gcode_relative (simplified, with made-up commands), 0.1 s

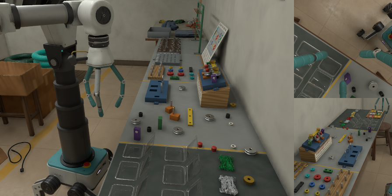R 382 -320 181, 0 0 -100, -27 96 0, 75, tips 0 -42 200, 39 22 200, -39 22 200. Base. Camera 740 -943 544, -29 86 -42, 95 32 0

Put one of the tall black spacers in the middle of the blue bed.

G91 G1 X1.7 Y20.3 Z-9.7 A0.1 B0.1 C1.6 S52.8
M100 (thumb) 0.0 4.3 0.0
M100 (index) -4.3 -2.1 0.0
M100 (middle) 4.3 -2.1 0.0
